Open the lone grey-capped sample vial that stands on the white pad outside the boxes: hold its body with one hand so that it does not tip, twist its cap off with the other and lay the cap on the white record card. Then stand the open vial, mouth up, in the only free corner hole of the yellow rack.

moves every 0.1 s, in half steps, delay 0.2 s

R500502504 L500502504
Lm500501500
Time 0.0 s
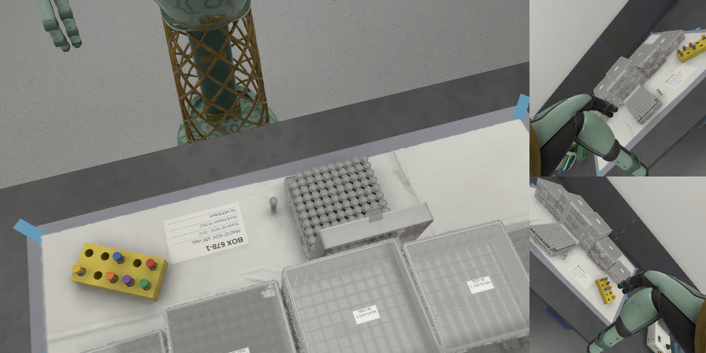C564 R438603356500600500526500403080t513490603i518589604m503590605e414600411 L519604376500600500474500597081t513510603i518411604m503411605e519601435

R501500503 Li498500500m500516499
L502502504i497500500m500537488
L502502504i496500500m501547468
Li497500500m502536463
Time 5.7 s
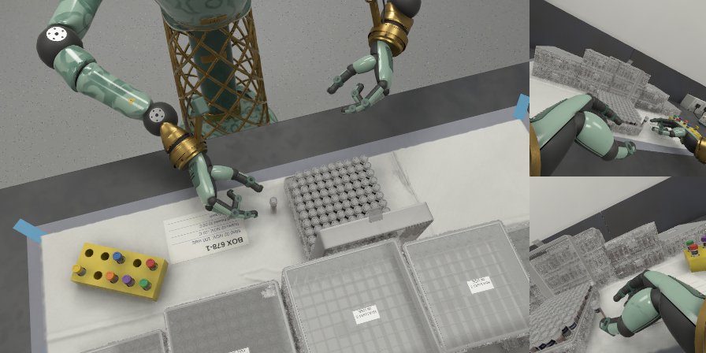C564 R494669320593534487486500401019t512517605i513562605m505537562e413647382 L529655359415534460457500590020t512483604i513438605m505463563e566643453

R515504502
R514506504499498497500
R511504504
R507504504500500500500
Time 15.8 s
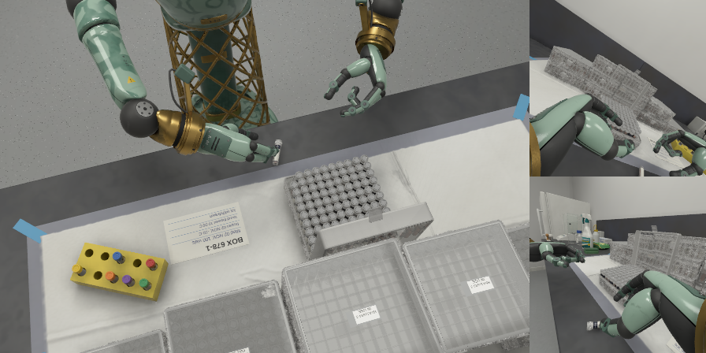C564 R498662343552575540575483436020t512517604i513562605m506537563e432627388 L528653356419521445444500583016t513480604i513441605m505463562e562628450

R508496521462478524500
R510498522461478526500
R511502521461478526500
R511504521461478526500
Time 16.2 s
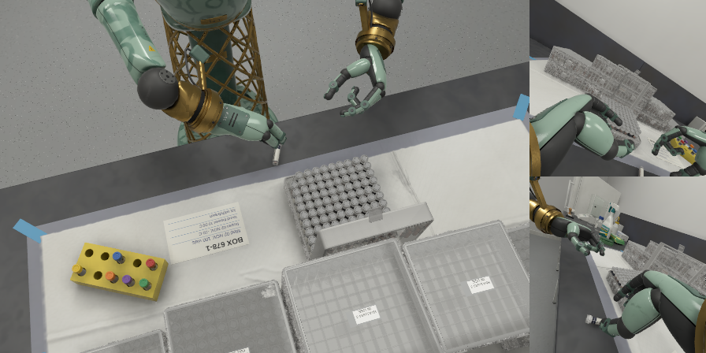C564 R500661346531593522587482454020t512517604i513562605m506537563e437621393 L528653356419521445444500583016t513480604i513441605m505463562e562628450

R511506521461480526500
R510508522462480524500
R509510520469482521500
R507514516474486517500
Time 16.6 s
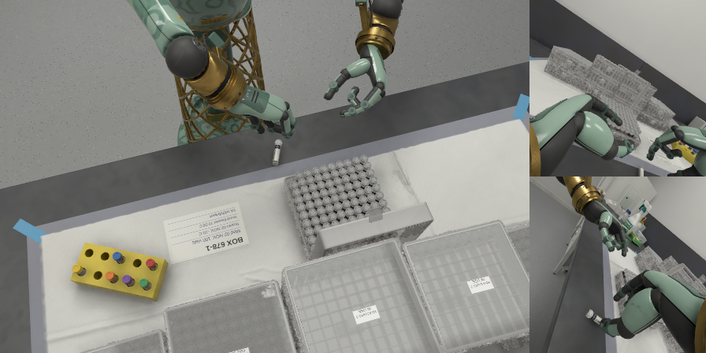C564 R502662349508599492597491476020t512517604i513562605m506537563e445614401 L528653356419521445444500583016t513480604i513441605m505463562e562628450

R503520511481490512500
R499522509488492509500
R499526506
R497528505
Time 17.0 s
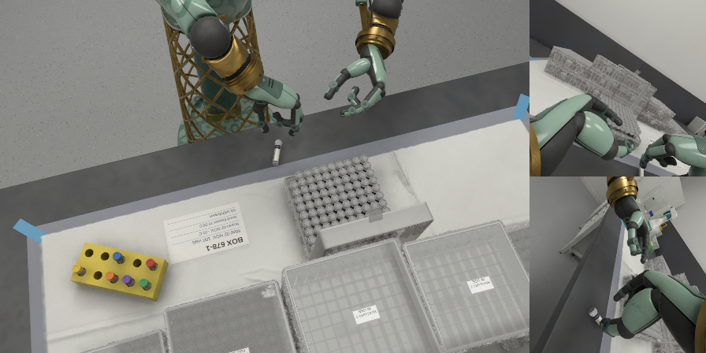C564 R504665351498597476599498486020t512517604i513562605m506537563e448613405 L528653356419521445444500583016t513480604i513441605m505463562e561628450

R498524503500500500500
R496518502
R495510504
hold
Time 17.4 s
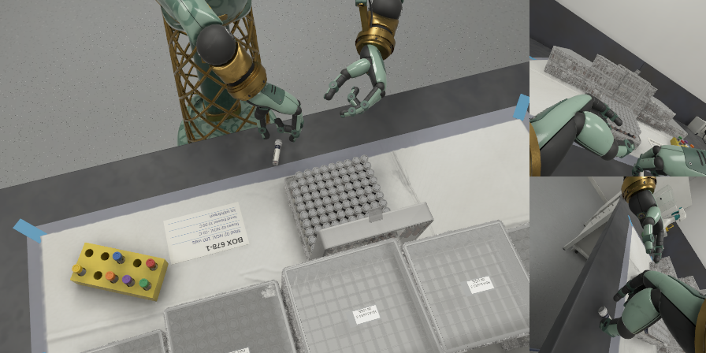C564 R504670351496596473599500488020t512517604i513562605m506537563e449614405 L528653356419521445444500583016t513480604i513441605m505463562e561628450

R496500502
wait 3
L493500503
R497500501 L491500504
hold
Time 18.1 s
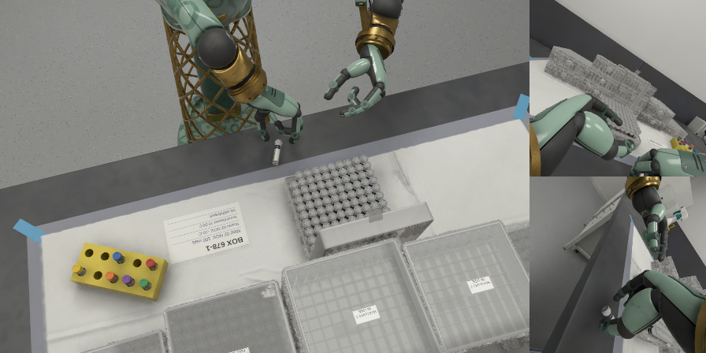C564 R504672351496596473599500488020t512517604i513562605m506537563e449614405 L528653356419521445444500583016t513480604i513441605m505463562e561628450

hold
hold
R493506503498500499500t500504501i500495500
R492512502
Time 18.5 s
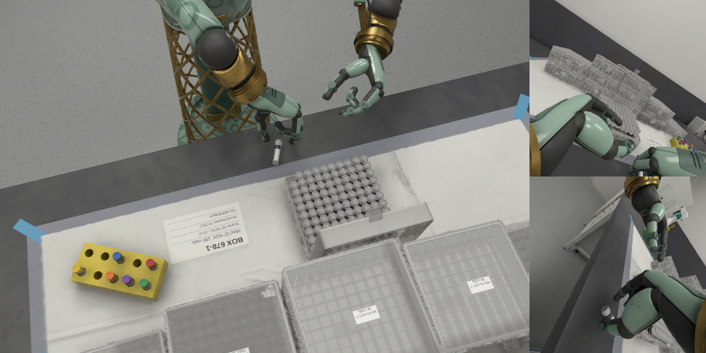C564 R504672351496596473599500488020t512517604i513562605m506537563e449614404 L527653356419521445444500583016t513480604i513441605m505463562e561627450

R492512502t500505500i500495500
R495510501t500505500i500495500
Rt500505500i500495500
Rt500504500i500495500
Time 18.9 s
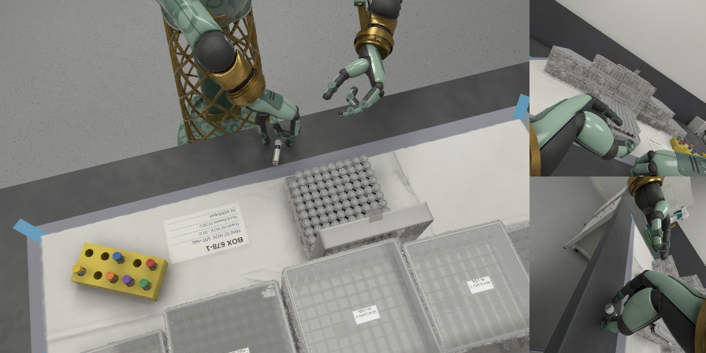C564 R504674351497596472599500488014t513520605i513558605m506537563e448614404 L527653356419521445444500583016t513480604i513441605m505463562e561627450

Rt500504500i500494500
Rt500505500i500494500
R496502502t500505500i501493500
Rt500505500i501492499
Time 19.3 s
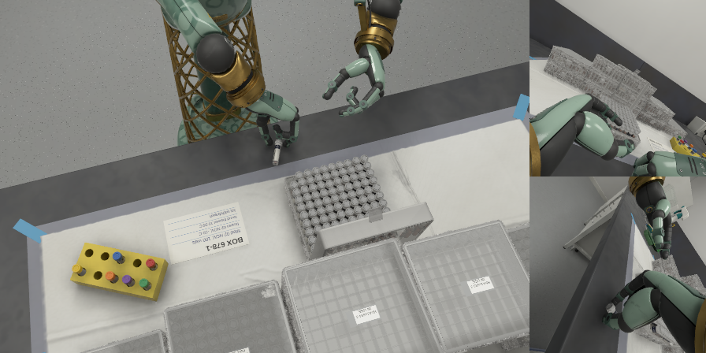C564 R504674351497596472599500488007t513525605i513553606m506537563e448614404 L527653356419521445444500583016t513480604i513441605m505463562e561627450

Rt500502500i501492499
Rt500504498i501492497m500500499
Rt501508497i502490496m500500497
hold
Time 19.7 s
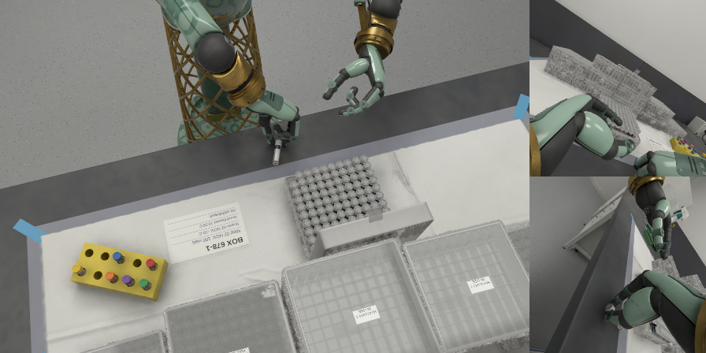C564 R504674351497596472599500488002t513528605i513550607m506537563e448614404 L527653356419521445444500583016t513480604i513441605m505463562e561627449

Rt501510497i502490497m500500497
Rt501509498m500500497
hold
hold
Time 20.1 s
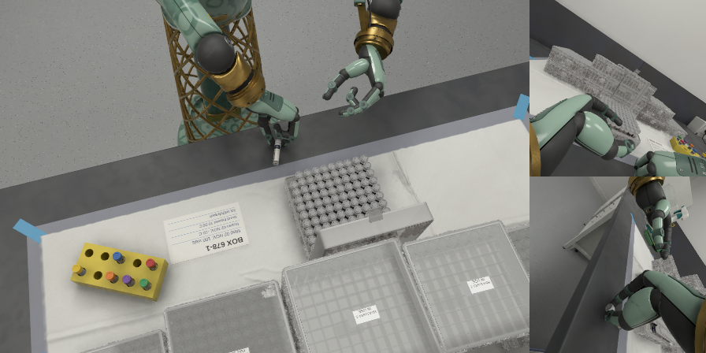C564 R504674351497596472599500488002t513529604i513549606m506537560e448614404 L527653356419521445444500583016t513480604i513441605m505463562e561627449

Ri501490497m500500497
hold
hold
hold
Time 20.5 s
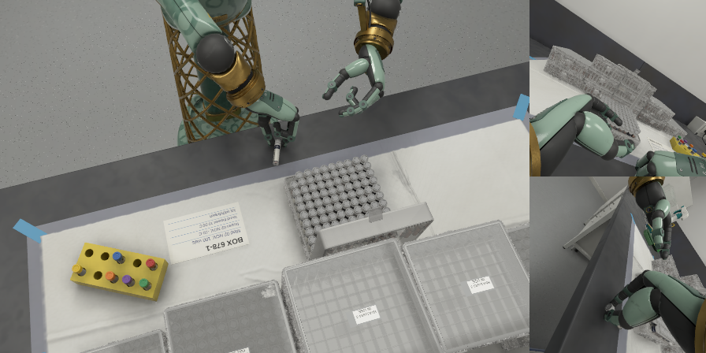C564 R504674351497596472599500488001t513529605i513549606m506537556e448614404 L527653356419521445444500583016t513480604i513441605m505463562e561627450

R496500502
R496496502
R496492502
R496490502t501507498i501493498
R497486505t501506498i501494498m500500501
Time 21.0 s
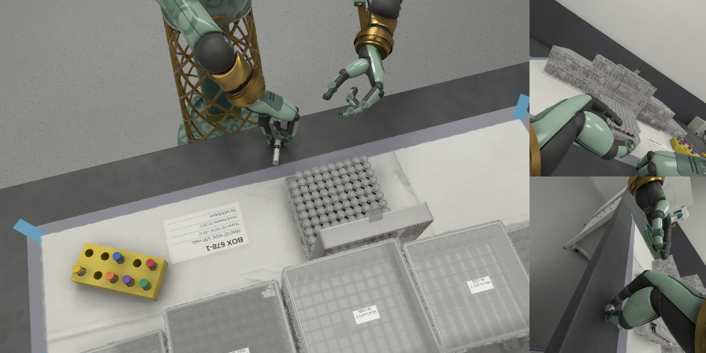C564 R504674351497596472599500488001t513529605i513548606m506537555e448614404 L527653356419521445444499583016t513480604i513441605m505463562e561627449

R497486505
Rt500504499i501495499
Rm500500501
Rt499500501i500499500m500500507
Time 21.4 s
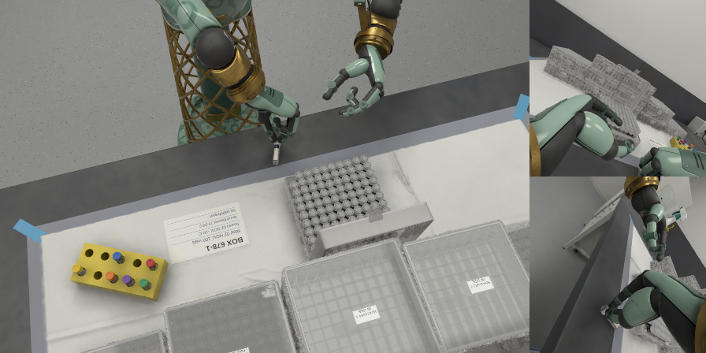C564 R504671351497596472599500488000t513533604i514543605m506537556e448613405 L527653356419521445444500583016t513480604i513441605m505463562e561627450

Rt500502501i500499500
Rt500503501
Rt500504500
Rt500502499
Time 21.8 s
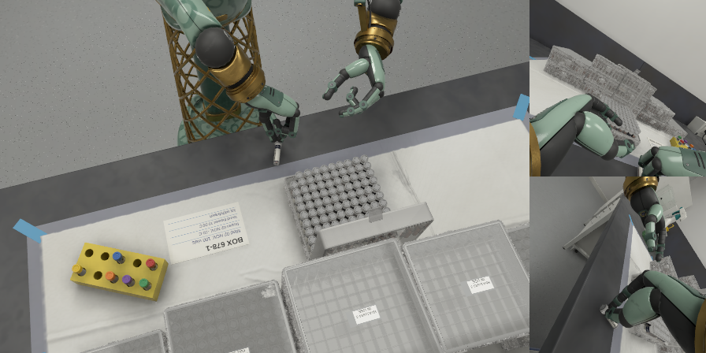C564 R504671351497596472599500488000t513532605i514543605m506537561e448613405 L527653356419521445444500583016t513480604i513441605m505463562e561627450

Rt500497499i500503500
Rt500489500i499512501
Rt500485500i499516500
hold
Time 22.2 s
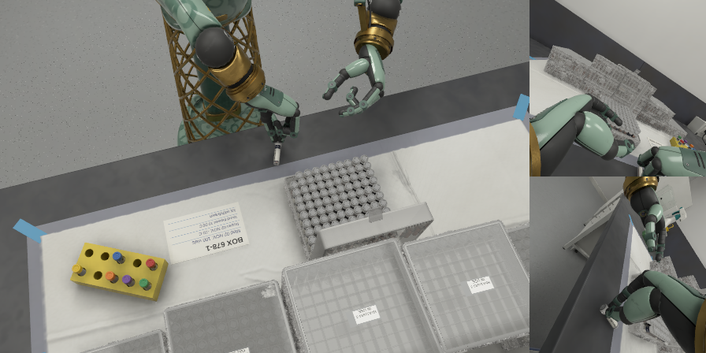C564 R504671351497596472599500488000t513533605i514544606m506537563e448613405 L527653356419521445444500583016t513480604i513441605m505463562e561627450

hold
hold
hold
hold
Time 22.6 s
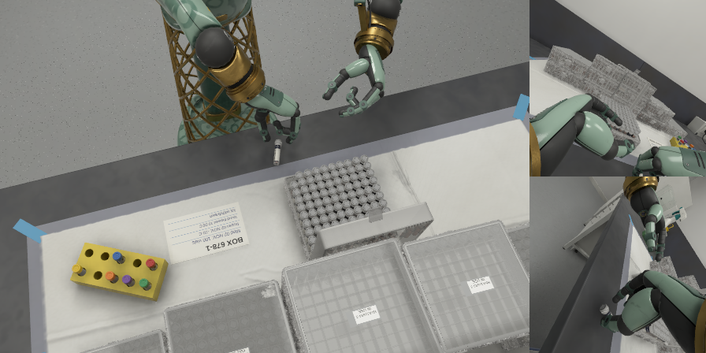C564 R504671351497596472599500488016t513519605i513559606m506537563e448613405 L527653356419521445444500583016t513480604i513441605m505463562e561627450

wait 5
R496502502499500497500
R496506502499500490500
R495510504499500486500
R493512503499500490500
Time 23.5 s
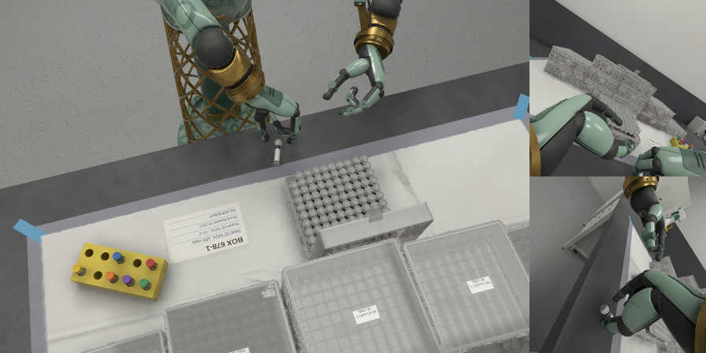C564 R504671351498596472599498488017t513519605i513560606m506537563e448613405 L527653356419521445444500583016t513480604i513441605m505463562e561627450

R496510502
R499508502
R498506503
hold
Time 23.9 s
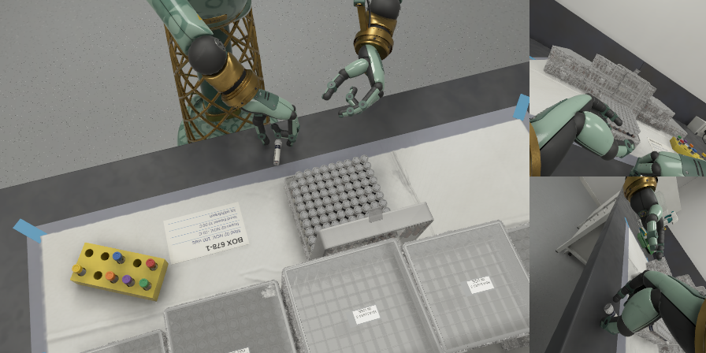C564 R504674351504596472599492488017t513519605i513560606m506537563e445613402 L527653356419521445444500583016t513480604i513441605m505463562e561627450

hold
Rt501502500i500498500
Rt501506500i500494500
Ri500494500
Ri500494500
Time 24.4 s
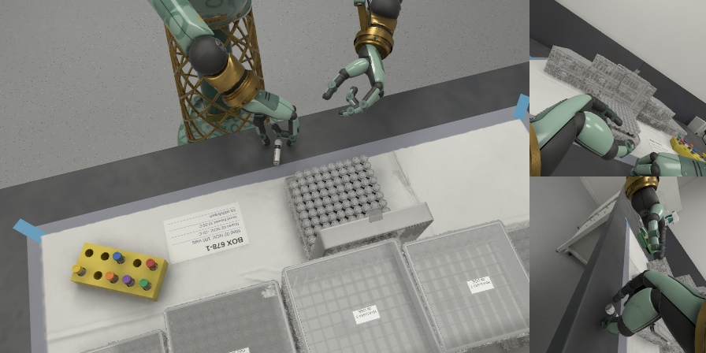C564 R504674351504596472599493488016t512519604i513559606m506537563e445613402 L527653356419521445444500583016t513480604i513441605m505463562e561627450

Rt500505500i500493500
Ri500493500
Rt501505500i501493500
Rt501506500i501493500
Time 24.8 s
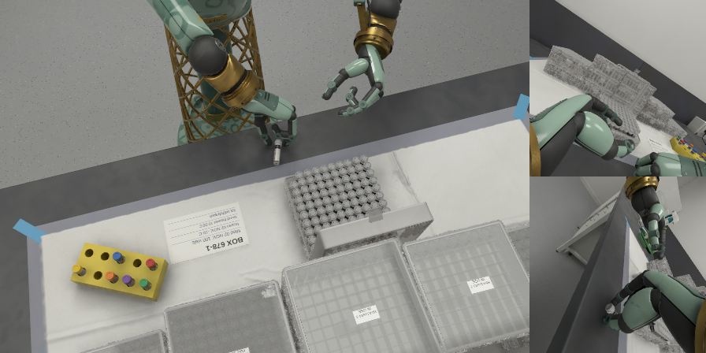C564 R504674351504596472599493488007t512524605i513551606m506537563e445613402 L527653356419521445444500583016t513480604i513441605m505463562e561628450

Rt501506500i501496500
Rt501505499i501494498m500500499
Rt502508497i502491496m500500497
Ri501491496
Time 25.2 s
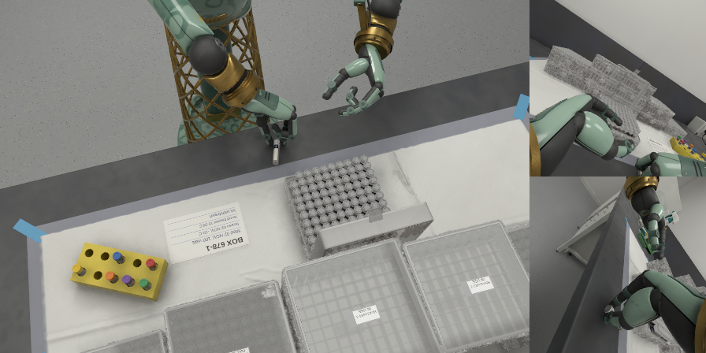C564 R504674351504596472599493488003t512526606i514547607m506537563e445613402 L527653356419521445444500583016t513480604i513441605m505463562e561627450

Ri501492497m500500497
R496502502m500500497
hold
hold
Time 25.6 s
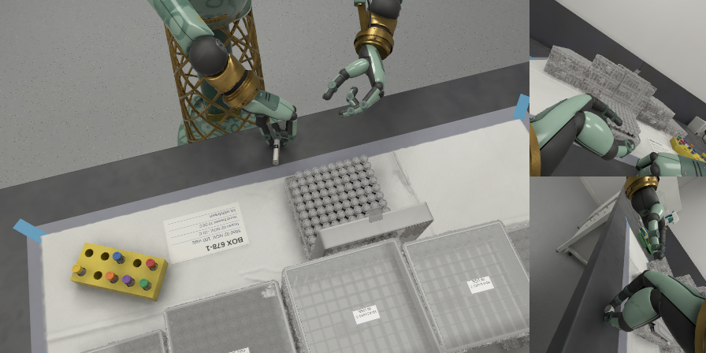C564 R504674351504596472599493488002t512527605i514547606m506537559e445613402 L527653356419521445444500583016t513480604i513441605m505463562e561627450

Rm500500497
hold
hold
hold
hold
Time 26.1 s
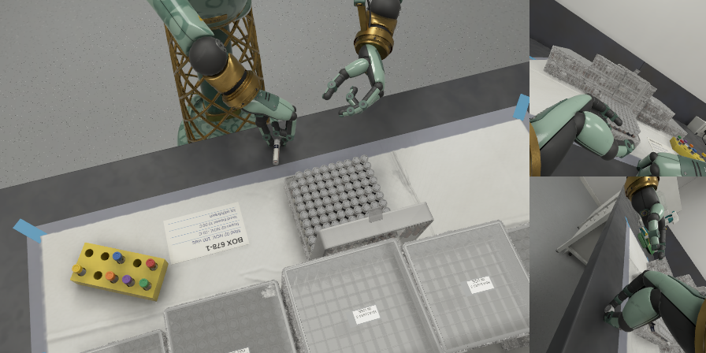C564 R504674351504596472599493488002t512527604i514547606m506537555e445613402 L527653356419521445444500583016t513480604i513441605m505463562e561627450

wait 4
R496500502
hold
R496498502
R496496502t501505499i501494498
Rt501504499m500500501
R496496502
R498494503
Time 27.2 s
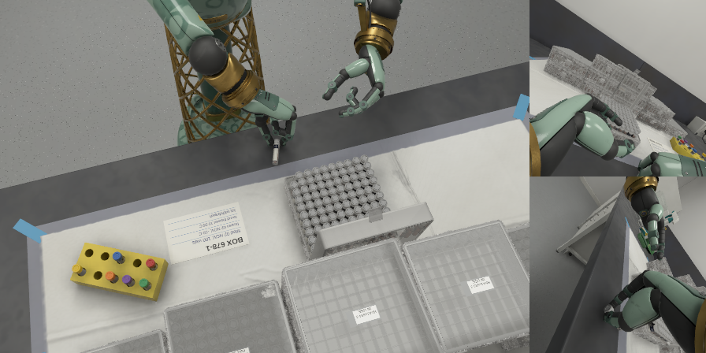C564 R504673351504596472599493488002t512527604i514547606m506537555e445613402 L527653356419521445444500583016t513480604i513441605m505463562e561627450

R498492503i501495499m500500501
R496492502
hold
hold
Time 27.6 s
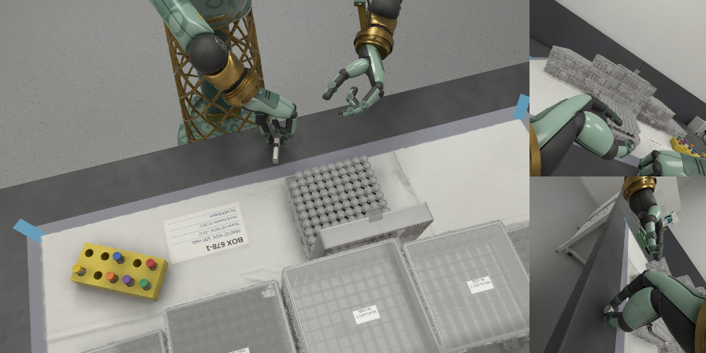C564 R504672351504596472599493488003t512526605i514546606m506537556e445613403 L527653356419521445444500583016t513480604i513441605m505463562e561627450

hold
R496496500508504495500 L492500502
R493492496515508490500 L487502499
R491490492522510487500 L480504498
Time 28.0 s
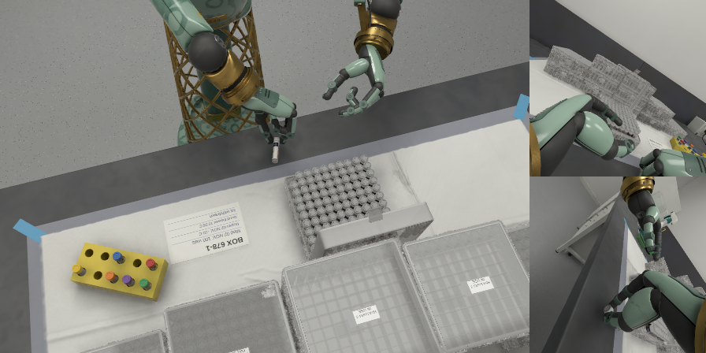C564 R504672351504596472599493488003t512526605i514546606m506537557e445612403 L527653356419521445444500583016t513480604i513441605m505463562e561627450

R489488491525512485500 L479504497
R488488488528514484500 L479502497
R488488488528514484500 L479504497
R489490491528514484500 L479504497
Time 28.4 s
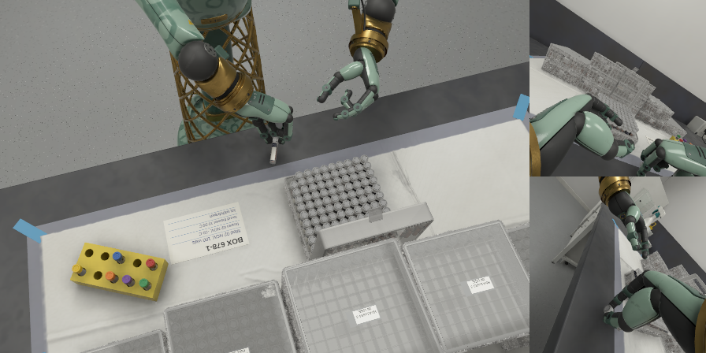C564 R503669349512599489596486478003t512526605i514546606m506537557e442615399 L524654355419521445444500583016t513480604i513441605m505463562e559624446

R489492491529514482500 L479504497
R489492491529514482500 L479504497
R489492491528514484500 L480504495
R488494493528516484500 L480504495
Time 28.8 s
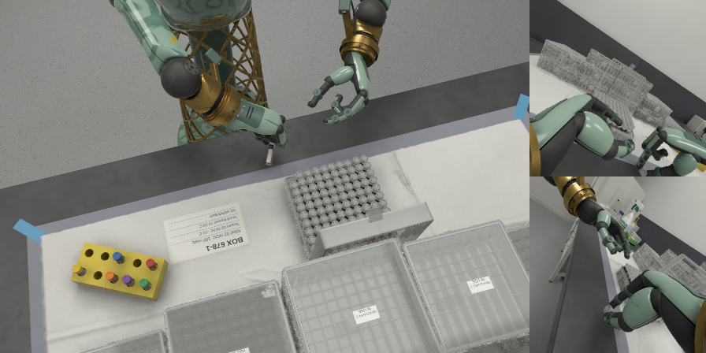C564 R501667347524597509591481464003t512526605i514546606m506537557e440620394 L520655353419521445444500583016t513480604i513441605m505463562e556622442

R488496493530514485500 L481504496
R488496493528514484500 L480504498
R488498493528514484500 L479504497
R488496493529514482500 L479502497
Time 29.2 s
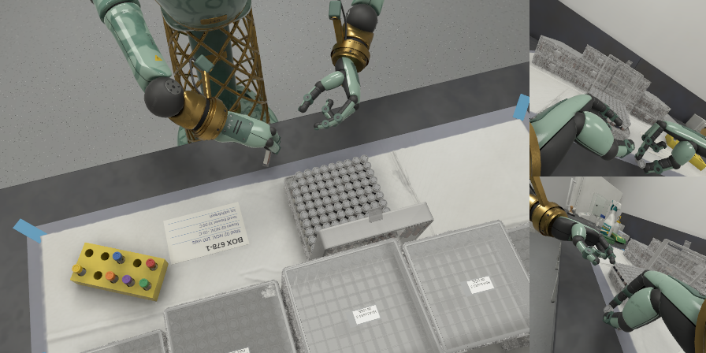C564 R500666345535590525585480451003t512526605i514546606m506537557e438624391 L517656352419521445444500583016t513480604i513441605m505463562e554621440

R487498495529514482500 L480504495
R489500496528514484500 L480504495
R489500496528514484500 L480504495
R489500496528514484500 L481504496
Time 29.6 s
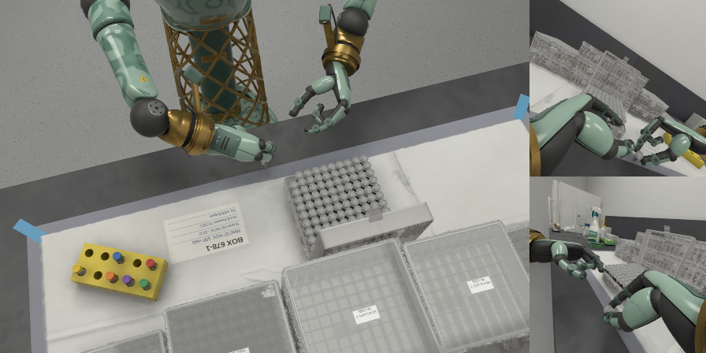C564 R499665342549578539577483439003t512526605i514546606m506537557e436629388 L513657350419521445444499583016t513480604i513441605m505463562e551619436

R488502497528516484500 L481506496498500499500
R489504498531514484500 L481506496
R488502497529514482500 L481506496
R489506498528514484500 L484510495
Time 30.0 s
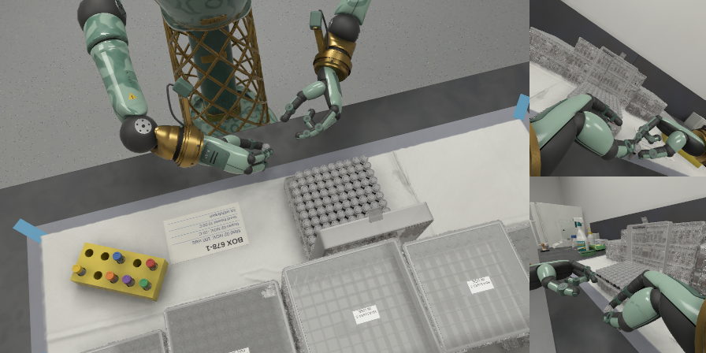C564 R497664340562562549568489427003t512526605i514546606m506537557e433633386 L510658349419521445444500583016t513480604i513441605m505463562e548619433

R488506500528514484500 L486512496
R490506501527514486500e484522492 L487512495e495516481
R491506499524512487500 L487510495e495516481
R493506503514508492500 L489508496
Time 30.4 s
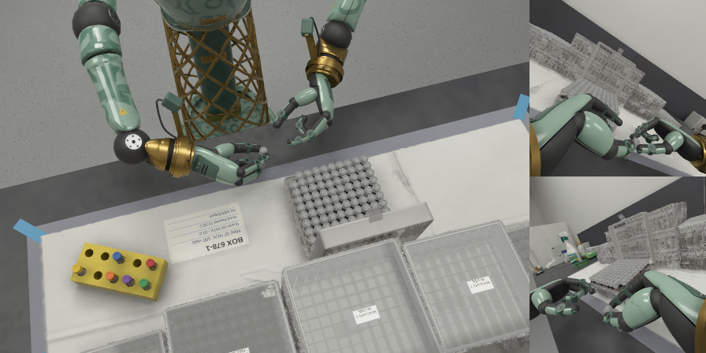C564 R496665339574542553559499419003t512526605i514546606m506537557e430636384 L506661347419521445444500583016t513480604i513441605m505463562e545619430

R497504505507504497500 L491508499
R499502506 L495504501
hold
hold
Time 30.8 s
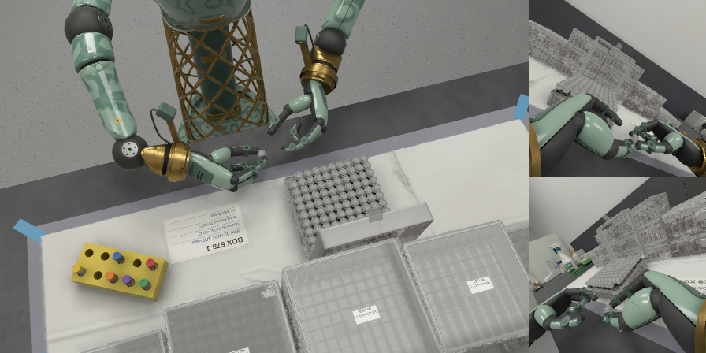C564 R495666338579530553554506416003t512526605i514546606m506537557e428638383 L504663345419521445444500583016t513480604i513441605m505463562e544621427

hold
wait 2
R498498511 L502498504
hold
hold
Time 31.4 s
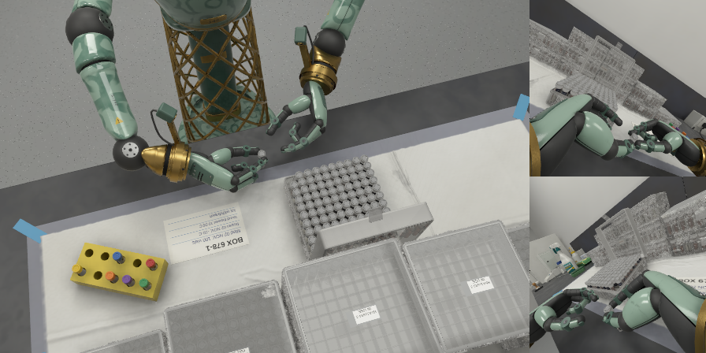C564 R495666338579530553554506416003t512526605i514546606m506537557e428638383 L504663345419521445444500583016t513480604i513441605m505463562e544621427

hold
R497502505
R497504505
R499506506
hold
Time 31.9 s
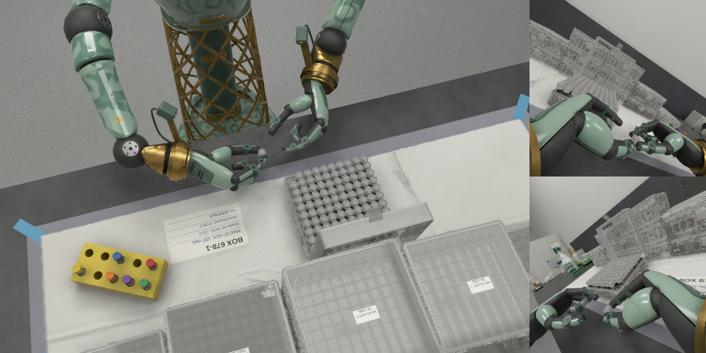C564 R495666338579530553554506416003t512526605i514546606m506537557e427637383 L505663345419521445444500583016t513480604i513441605m505463562e544621427

hold
hold
Rt500503499i500497499
Rt500501500i500499500 L499500502
Rt500498500i500502500
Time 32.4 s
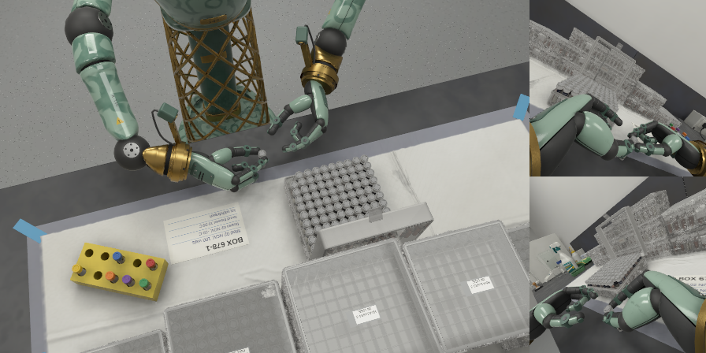C564 R496667338579530553554506416003t512526605i514546606m506537557e428638383 L505663345419521445444500583016t513480604i513441605m505463562e544621427

Rt500497500i500503500
Rt500496500i500504500
Rt500493500i499511500m500500501
Rt500492500i499513499m500500503
